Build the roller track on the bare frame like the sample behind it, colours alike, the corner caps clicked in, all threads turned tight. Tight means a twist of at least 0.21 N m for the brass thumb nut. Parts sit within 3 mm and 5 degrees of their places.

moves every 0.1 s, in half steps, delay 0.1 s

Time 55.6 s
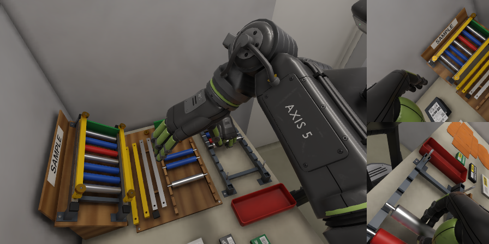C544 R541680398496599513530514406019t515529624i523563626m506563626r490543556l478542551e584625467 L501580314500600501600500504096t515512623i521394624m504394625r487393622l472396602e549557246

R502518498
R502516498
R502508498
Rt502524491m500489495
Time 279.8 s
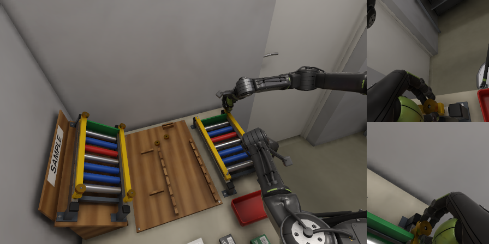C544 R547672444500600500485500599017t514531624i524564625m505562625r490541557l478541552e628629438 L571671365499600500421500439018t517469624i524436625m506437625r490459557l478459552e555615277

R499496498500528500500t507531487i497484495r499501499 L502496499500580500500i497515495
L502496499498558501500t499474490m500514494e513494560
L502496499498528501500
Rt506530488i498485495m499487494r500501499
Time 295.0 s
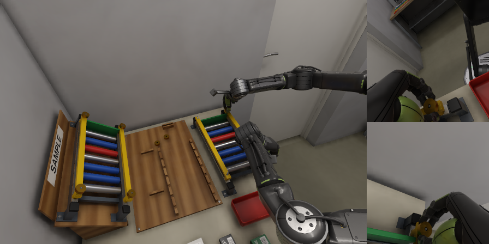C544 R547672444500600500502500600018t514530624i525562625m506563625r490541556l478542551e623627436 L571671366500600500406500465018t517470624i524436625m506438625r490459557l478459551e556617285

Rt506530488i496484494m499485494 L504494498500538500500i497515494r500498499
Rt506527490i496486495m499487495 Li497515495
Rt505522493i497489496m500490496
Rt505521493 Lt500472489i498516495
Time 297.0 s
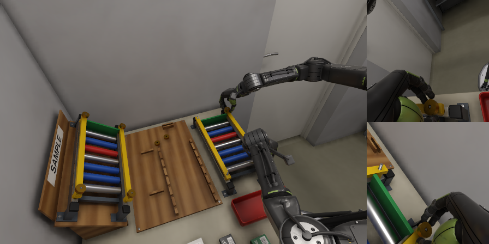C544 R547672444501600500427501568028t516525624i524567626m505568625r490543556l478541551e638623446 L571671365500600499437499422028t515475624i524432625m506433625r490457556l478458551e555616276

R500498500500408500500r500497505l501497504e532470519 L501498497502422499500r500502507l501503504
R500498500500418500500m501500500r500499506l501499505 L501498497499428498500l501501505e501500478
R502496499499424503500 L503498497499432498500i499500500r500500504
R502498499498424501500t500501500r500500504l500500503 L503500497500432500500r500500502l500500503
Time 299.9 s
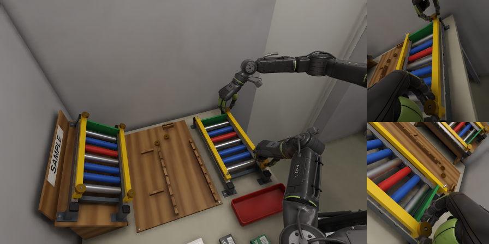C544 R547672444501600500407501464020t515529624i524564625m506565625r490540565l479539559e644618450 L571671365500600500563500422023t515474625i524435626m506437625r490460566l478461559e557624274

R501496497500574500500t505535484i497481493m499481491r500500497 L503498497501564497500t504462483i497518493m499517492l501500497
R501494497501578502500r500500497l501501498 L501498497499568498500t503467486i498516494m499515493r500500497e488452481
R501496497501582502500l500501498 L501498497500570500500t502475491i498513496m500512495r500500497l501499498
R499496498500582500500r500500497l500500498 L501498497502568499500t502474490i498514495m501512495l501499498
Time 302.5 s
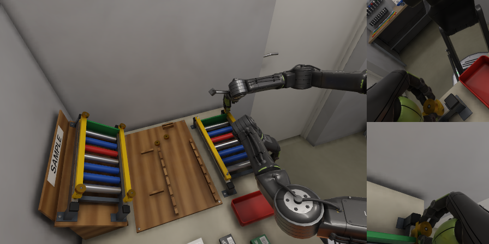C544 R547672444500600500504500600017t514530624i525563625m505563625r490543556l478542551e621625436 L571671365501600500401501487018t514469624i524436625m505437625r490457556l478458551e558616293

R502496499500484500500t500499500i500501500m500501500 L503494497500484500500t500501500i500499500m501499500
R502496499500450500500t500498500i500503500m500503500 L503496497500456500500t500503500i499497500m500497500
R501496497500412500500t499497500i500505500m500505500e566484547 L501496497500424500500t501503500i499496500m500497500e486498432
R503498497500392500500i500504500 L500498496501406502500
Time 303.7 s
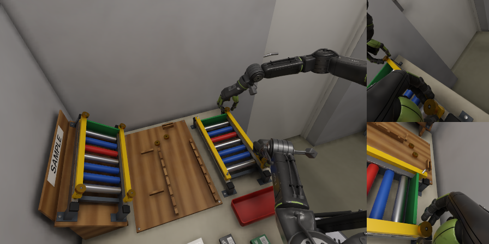C544 R547672444501600500400501502028t515525624i524568625m506568625r490541562l478540555e647616451 L571671365501600500494500400027t515474624i524432625m506433625r490460560l478459553e554612267

R501496497500426500500r500500502l501500504 L499498498501434502500r500499503l500500503
R501498497500426500500l500500501 L500498500500432500500r500500502
R501496497500428500500r500499501l500500501 L500498500500422500500
R500496496500436500500r500499501l500500501 L502498499500412500500r500500501l501500501
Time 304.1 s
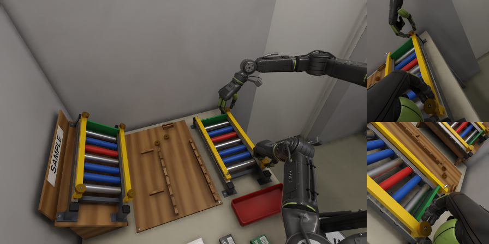C544 R547672445501600500411501455028t515525624i523568625m506568625r490541564l479539559e640618449 L571671365500600500537500407027t515474624i524432625m506432625r490459565l478460558e556619270

R500496496501462502500 L504498498501416502500e514530568
R503496497501488502500r500500501 L504498498499432503500
R506498498500498500500 L504498498498462501500
hold
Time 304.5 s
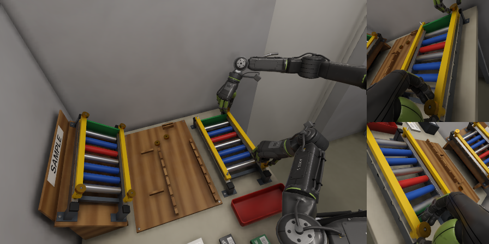C544 R547672444500600500433500425028t515525624i523568625m506568625r490540566l479539560e633619446 L571671365500600501586501450028t515474624i524432625m506432625r490460566l479461559e559626283

L500498496500498500500
hold
hold
L502498499
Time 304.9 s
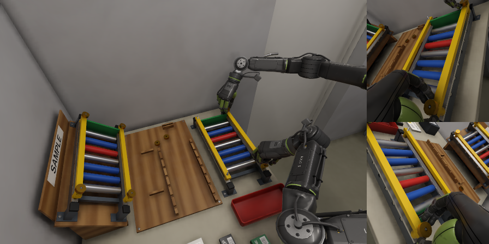C544 R547672444500600500434500425028t515525624i523568625m506568625r490541566l479539560e633619445 L571671365500600501589500455028t515474624i524432625m506432625r490460566l479461559e559627284

hold
L502498499
L502500499
hold
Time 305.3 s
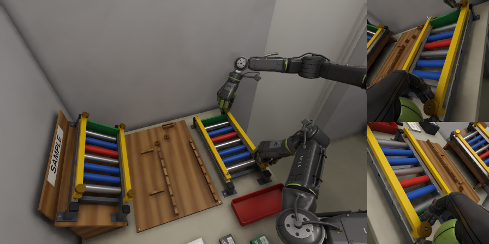C544 R547672444500600500434500425028t515525624i523568625m506568625r490541566l479539560e633619446 L571671365500600500589500454028t515474624i524432625m506432625r490460566l479461559e560627284

hold
hold
R501496497500508500500t500504500i500496500m500495500 L501498497500508500500t500497500i500504500m500504500
R501496497500520500500 L501498497500520500500
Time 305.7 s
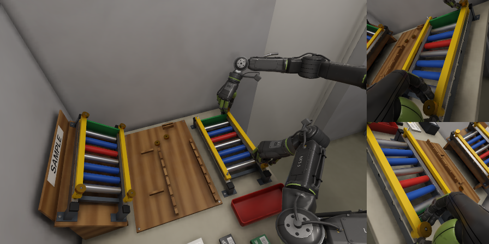C544 R547672444500600500433500426027t515525624i523568625m506568625r490541566l479539560e633619446 L571671365500600500589500454027t515474624i524432625m506432625r490460566l479461559e560627284

R502498499500544500500i500496500m500495500e538492518 L500496496500540500500i500504500m500504500
R502498499502568499500t501504499m500497499 L500498496500560500500t500502500i500505500m500499500
R503496497500578500500t503519494i499491497m499491496r500500498l500500498 L501498497500566500500t501491498i499504499m500504498
R503496497501576502500t504532487i498484494m499485493r500500497l501500497 L501498497502566499500t502476492i498510496m499511495r500500497l500500498e489468455
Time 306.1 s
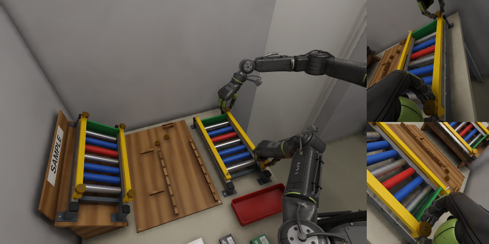C544 R547672444501600500410502457021t514529624i524565626m506564625r490541566l479539560e640617449 L571671365500600500568500426024t515474624i524437626m506435625r490460566l479461559e558624277

R502496495501574502500t505535485i497481493m499483492 L501498497502564499500t504464485i497516494m499517493
R500496496501574502500t506534485i497480493m499482492r500500497l501501497e512504502 L498496496502564499500t503464484i498517493m499516493r500500497l501500497
R500496496500578500500r500500497 L498496496500566500500i498518493m500516493r500500497
R500496496500580500500t507534484l500500498 L499498498500568500500l501499498e489450496
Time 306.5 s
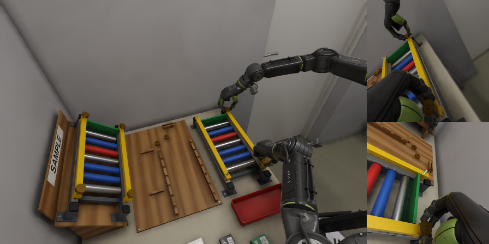C544 R547672444501600500401501512017t513531623i524564625m505563625r490541562l479539556e647616451 L571671365500600500525500403018t516470623i524437625m505437624r490460563l479461556e555617269

R500496496500580500500r500500497l500500498 L497498499499570498500m500517492r500500497l500500498
R500496496500580500500t507533485m501484492l500500498 L497496499502570499500t502465484l500500498
R498496496500582500500t507532486i496481493m501484493r500501497l500501498 L499496498502568499500r500499497l500500498
R498496496500588500500t507531487i496482493m500485493l500501498 L498496501502574499500e506536528
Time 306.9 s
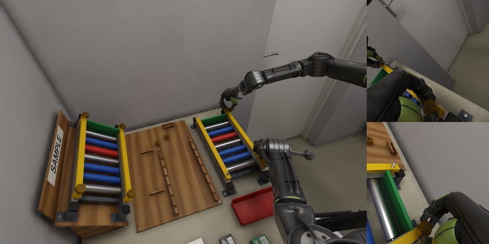C544 R547672444501600500425501566017t513531623i525564625m506562625r490540559l479540554e642619449 L571671365500600500473500404018t516470624i524438625m507437624r490460560l479460554e554608269

R498496496502596499500t507530488i496483494m499486494r500501498l500501498 L498496501500582500500i497517494m498517493r500499497l500499498e511558541
R498496496502596499500t506528488i497484494m500487494 L500496500502590499500
R499496498500582500500r499501499l500501499e431508456 L500496500501594497500t501466485i497516494r500499498
R499496498500560500500t506527489 L501496502499592498500t501468486m499516493l500499499
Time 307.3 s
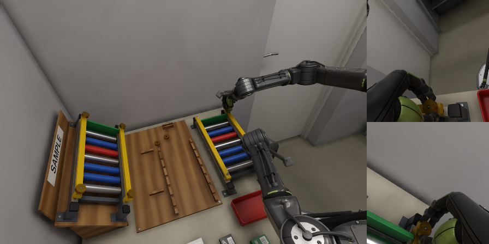C544 R547672444500600500484500599017t514531624i523564625m506562625r490541557l478541551e628624441 L571671365500600500421500438018t516470624i525438625m506436625r490459557l478459552e555616277

R499494498499530498500r499501499 L501496502500580500500t501469487r499499499
Rt506529488r500501499 L503494501500560500500t501470487i497515494r499499499
L503494501500532500500t500470488m499515493
Lt500471488
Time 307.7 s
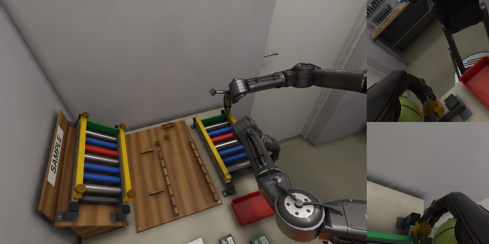C544 R547672444501600500504500600018t514530624i524564625m506562625r490542556l478542551e621624437 L571671365501600500401501483018t516470624i525438625m507436625r490458556l478458551e558617292

hold
hold
R499496498500492500500t504518494i498490497m499492497 L503496501500492500500t500482494i498509497m499509496
R499496498500478500500t501503500i500498500m500499500 L503496501498478501500t500497499i500502499m500502499
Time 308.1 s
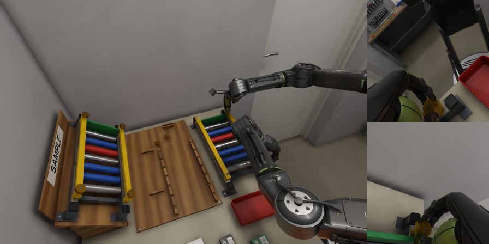C544 R547672444501600500503500600018t514530624i524564625m506562625r490543556l478542551e621624437 L571671365501600500401501487018t516470624i525438625m506436625r490457556l478458551e558617293

R499496498500442500500t500498500i500502500m500502500 L500496500498448501500t500502500i500498500m500498500e491502454
R499498498500406500500t499497500i500504500m501504500 L500498500501418502500t500503500i500496500m500496500
R501498497500390500500t500497499m500504499 L501498497501404502500t500503500e487496416
R503498497499390498500i500502500 L503498497500404500500i500498500m500498500
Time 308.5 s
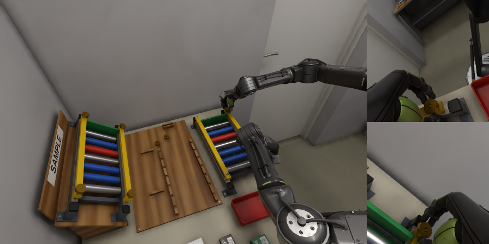C544 R547672444500600500454500589025t514526624i524567625m506565625r490543556l478542551e630622443 L571671366499600500417499444025t516473624i525434625m506433625r490457556l478458551e556618283

R503496497500398500500m500501500 L503498497502414499500
R504496498500406500500m500501501r500500501l500500501e545472524 L503498497502422499500t500501500i500499500r500501502l500501501
R504496498500414500500t500500501r500499504l500499504 L503496497502426499500i499499500r500501504l500502504
R502496499498422501500l500499503 L501498497500432500500t499500500r500501503l500501503
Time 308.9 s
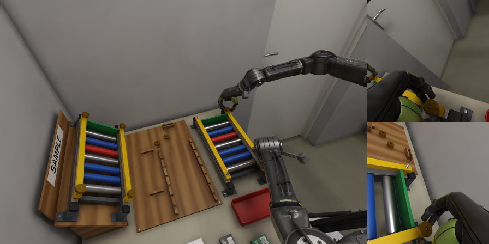C544 R547672444501600501406501534028t514525623i524568625m506568625r490543556l478542552e644617450 L571671365500600500467500406028t516475624i525432625m506432625r490458557l478459551e555614270

R500496500498426501500t501500501l501498505 L501498497499436498500r500501506l501501505e504514494
R500496500498428501500r500500502 L501500497500436500500r500500504l501501504
R499496498500428500500l501499504 L502498499500436500500r500500504l501501504
R501496497501428502500r500500502 L502498499500438500500
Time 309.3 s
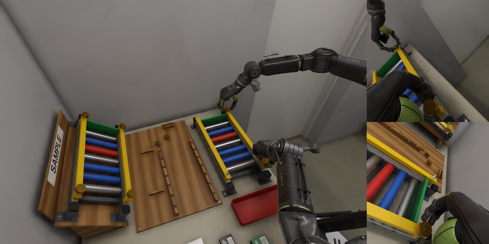C544 R547672444501600500402501478028t515525624i524568625m506568626r490542561l478539557e646615451 L571671365500600500515500401028t515475624i524432625m506432625r490459563l478461557e555616267

R501496497501428502500r500500502 L501498497501434502500r500500502l500500502
R501498497500430500500m500501500r500500502l500500501 L502498499501420502500
R501496497500442500500r500500502l500500501 L502498499500412500500e515534563
R503496497500468500500r500500502 L502498499500420500500r500501501
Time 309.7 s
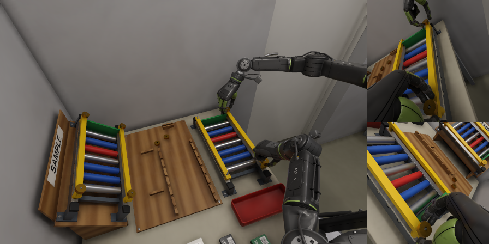C544 R547672444501600500426500432028t515525624i524568625m506568626r490542563l479539559e637618448 L571671365500600500565500424028t515475624i524432625m506432625r490459565l478461559e558624273

L502498499499438503500l501500500
R503498497r500499501 L504498498498466501500
Rr500499501
hold
